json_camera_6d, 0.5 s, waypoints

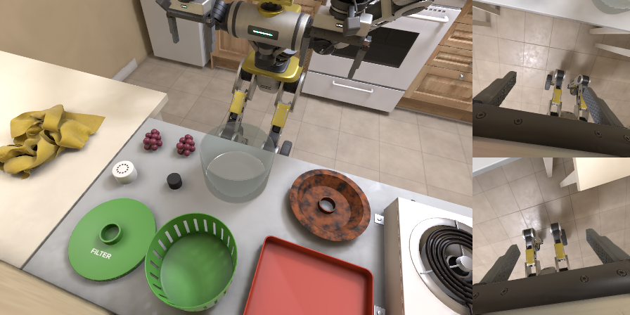R -128 -343 734, -2 61 79, -92 -32 22, 110. L 220 -222 601, -2 61 79, -92 -32 22, 110. Base. Camera 1415, 2 -61 -79
{"right": {"position": [-0.128, -0.343, 0.734], "rotation": [-0.390, 0.725, -0.568, -0.920, -0.321, 0.222], "gripper": 0.110}, "left": {"position": [0.220, -0.222, 0.601], "rotation": [-0.389, 0.725, -0.568, -0.921, -0.321, 0.221], "gripper": 0.110}, "base": [0.000, 0.000, 0.000]}

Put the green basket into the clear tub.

{"right": {"position": [-0.128, -0.343, 0.734], "rotation": [-0.390, 0.725, -0.568, -0.920, -0.321, 0.222], "gripper": 0.110}, "left": {"position": [0.220, -0.222, 0.601], "rotation": [-0.389, 0.725, -0.568, -0.921, -0.321, 0.221], "gripper": 0.110}, "base": [0.020, 0.000, 0.022]}
